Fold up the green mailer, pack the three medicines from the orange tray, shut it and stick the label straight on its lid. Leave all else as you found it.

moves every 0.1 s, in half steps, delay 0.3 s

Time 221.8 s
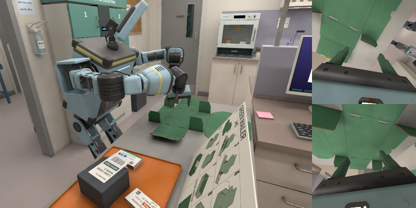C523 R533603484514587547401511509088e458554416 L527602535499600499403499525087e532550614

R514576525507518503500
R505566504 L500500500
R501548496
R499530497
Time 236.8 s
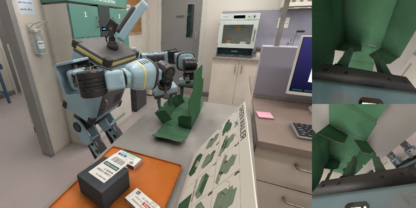C523 R511597471503593536403512479043e444547407 L549608516501600499411502545062e534554593

R510502617523552507500
R512520605521544506500
R512542588518536504500e541500534
R511566555510520502500e536512530
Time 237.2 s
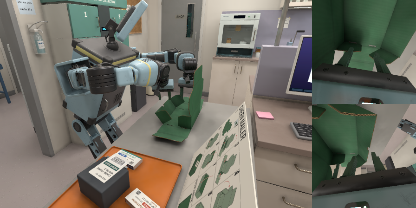C523 R512597498515587548402506520043e451546412 L549608516501600499411502545062e534554593

R512574526
R521558501
R531530492
R535508485
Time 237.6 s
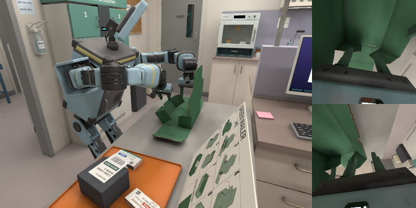C523 R514607513523582552409499541043e460546420 L549608516501600499411502545062e534554593

R535500485
R536500484
R533502485
R523504489498502499500
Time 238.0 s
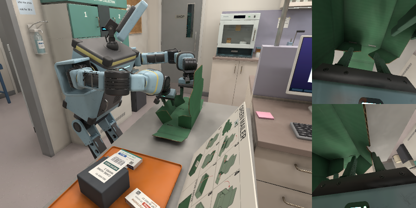C523 R520612512523582553408499540044e463551421 L549608516502600499411502545062e534554593

hold
hold
hold
R501502498500500500460
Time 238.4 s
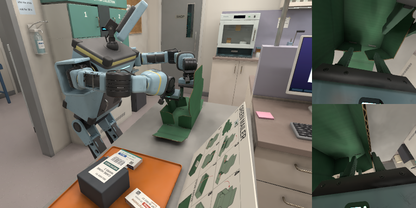C523 R525612510523582553409500540044e464553422 L549608516501600499411502545062e534554593

R501502498500500500460
R503500499500500500460
R503500499
hold
hold
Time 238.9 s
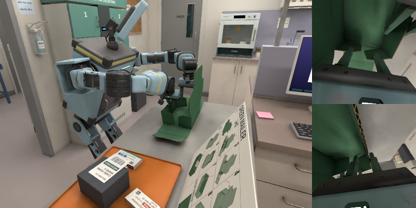C523 R525612510523582553409500541025e464553422 L549608516501600499411502545062e534554593

R503502499
R502504501
R502508501
R502516501
R502518501 L499506502504500508500
R502520501 L500498500507500515500
L500496500506500517500
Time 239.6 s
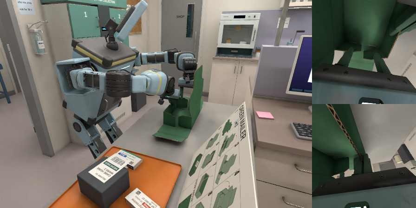C523 R525612510523582552408500540002e464553422 L549608516502600499411502545062e534554593

hold
L501502503502508505500
L504502506502522501500
L506504507502524501500
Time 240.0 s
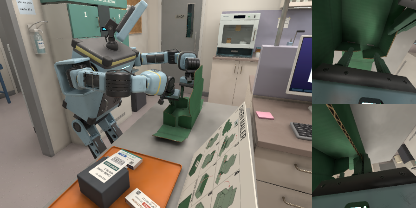C523 R525612510523582552408500540002e464553422 L549607517494600502411493545062e534554590

hold
L504504501499504502500
L503504499
hold
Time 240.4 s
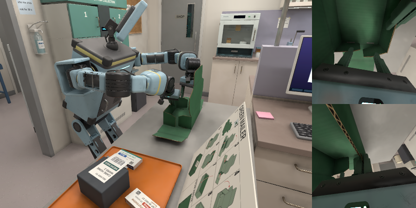C523 R525612510523582552408500540002e464553422 L550607518494600504417493556061e534555590

hold
hold
L503508499496500494500e500494511
L503512499492500486500
L502512501
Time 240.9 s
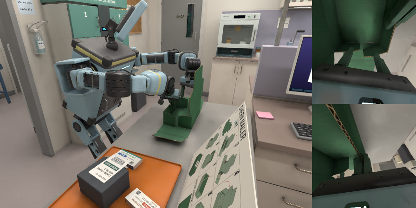C523 R525612510523582552408500540002e464553422 L550607518494600504418493556061e534555591

L502510501499498497500
L501510498500490500500
L498512495500482500500
L497512490499476502500
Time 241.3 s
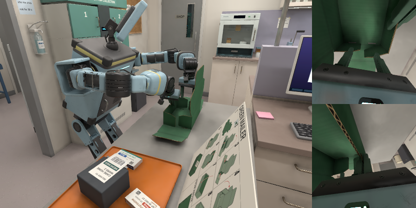C523 R525612510523582553408500540002e464553422 L550608518500600500417500556061e534554593

L495514490499474502500
L498514493500482500500
L499514497
hold
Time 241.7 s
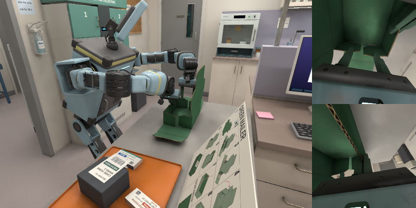C523 R525612510523582552408500540002e464553422 L550608517500600500411500545061e534554593

hold
R502520501500500500513
hold
R504514501
hold
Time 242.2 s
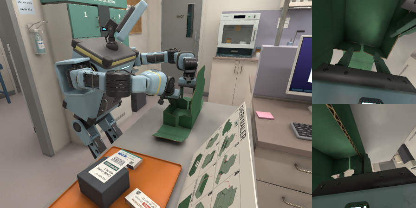C523 R525612510523582553408500540002e464553422 L549608516501600500409501541061e534554592

R498476495
R493438485
R488418464498494499500e469458475
R480430439491478497500
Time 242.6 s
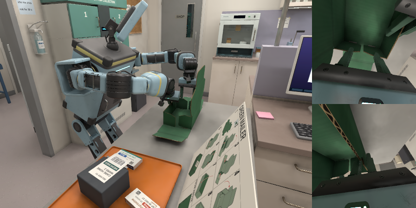C523 R525614510523582552408500540015e464554422 L549608516501600500409501541061e534554592

R477460412482462496500
R475486388479448494500
R474500375475440493500
R474506371473436492500e462506471
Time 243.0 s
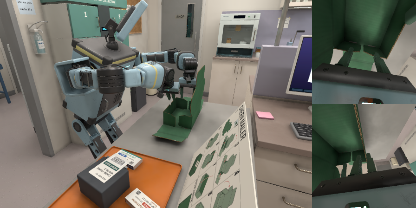C523 R522600500520584551405504530015e458548417 L549608516501600500409501541061e534554592

R476506369473436492500e466500477
R477506368473436492500e465496479
R477506368474438490500e468494482
R477506368473438492500
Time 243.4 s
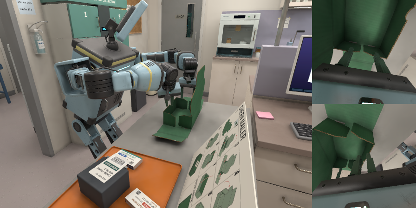C523 R517599474506591540402512486015e449549410 L549608516501600500409501541061e534554592

R479508368471436491500
R478516370471434491500
R479532383471436491500
R480560409473438492500
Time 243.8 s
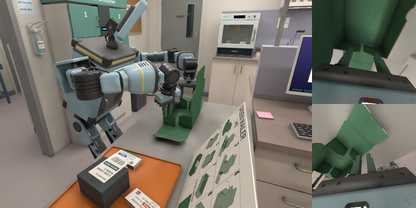C523 R511600442498598520423511437015e440549405 L549608516501600500409501541061e534553592

R484562445479452494500
R493534474489476496500
R500508494496494499500
hold
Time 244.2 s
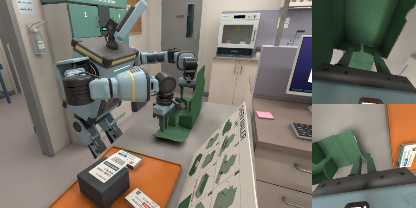C523 R507608424499600503455502411015e434551402 L549608516501600500409501541061e534553592

hold
hold
hold
R503502499
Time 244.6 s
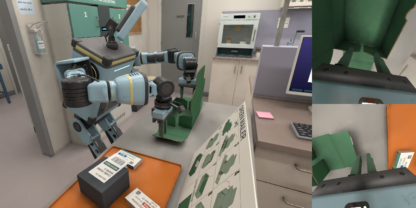C523 R507610422500600500460500408015e432553401 L549608516501600500409501541061e534553592

hold
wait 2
R504532501e504502501
R506562502e508516501
R506566502
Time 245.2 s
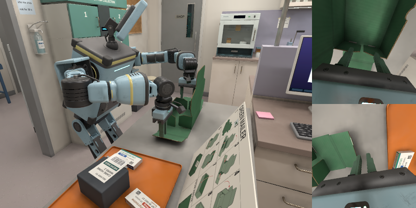C523 R507610422500600500460500408015e432553401 L549608516501600500409501541061e534553592

R505550504
R507524509
R508510514503500499500
R509496516521500491500
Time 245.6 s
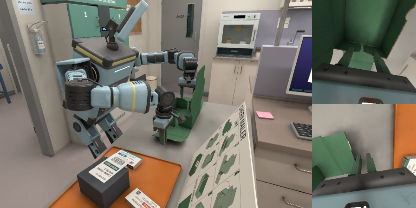C523 R508621423500600500460500409015e434556401 L549608516500600500409500541061e534554592

R508492518541500481500
R511490523558500475500
R513488528564500471500
R515486533562500472500
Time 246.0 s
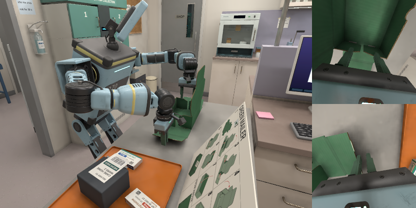C523 R509623426504599510460511409015e434558401 L549608516501600500409501541061e534554592

R517486534551500476500
R518488537534500483500e492518499
R520490537518502492500
R517480534
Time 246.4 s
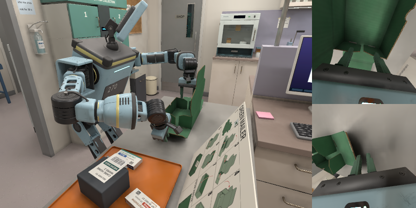C523 R512620431522583552467556424015e423566398 L549608516501600500409501541061e534554592

R515470529503500499500
R508476518
R504492508
hold
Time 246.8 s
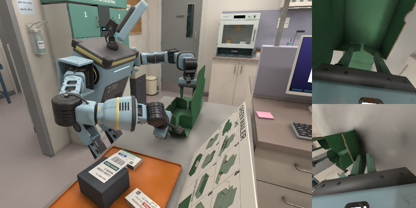C523 R515615438527574561469567432015e423568398 L549608516501600500409501541061e534554592

hold
R514482526497498501535
R524462551494498504500
R531456567490500505500
R532464569487500506500e553466518
